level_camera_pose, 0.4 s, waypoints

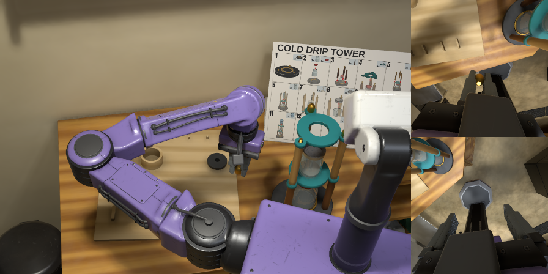R 443 968 778, 0 100 0, 96 0 -28, 94. L 102 1116 916, 1 100 0, 95 -1 -32, 17. Base. Camera 1377, 2 74 67, 100 -2 0
R611742444500600500596500472094 L526779479501600500595499468017 B500500500

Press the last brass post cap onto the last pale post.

L547759485500600500594500467007
